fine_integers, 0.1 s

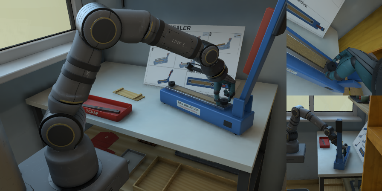R 483 -289 85, -1 0 -100, 88 -48 -1, 23, tips 12 15 104, 13 63 105, 6 37 61. Base. Camera -280 -479 484, 75 50 -43, 53 -85 -7
48343,-28864,8479,-27004,-15962,172,2259,1226,1495,10427,1283,6326,10512,552,3702,6097,0,0,0

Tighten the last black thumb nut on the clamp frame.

48410,-28916,8662,-23692,-20659,-3,1125,1326,2395,10427,1283,5326,10512,552,3665,6265,-17,4,1
